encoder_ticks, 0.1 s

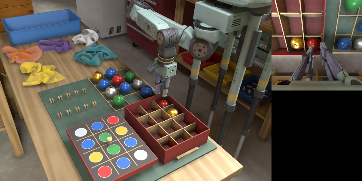R joints 62 105 -70 141 -65 90 82, 497 66 112, 0 0 -100, 1 -100 0, 22. Torso joints 578. Base. Camera 1076 775 751, -43 -69 -58, -86 52 2
2748,3247,1253,3656,1309,3073,2980,22,578,0,0,2048

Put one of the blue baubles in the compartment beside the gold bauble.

2842,3214,1292,3661,1323,3121,2901,22,577,0,0,2048
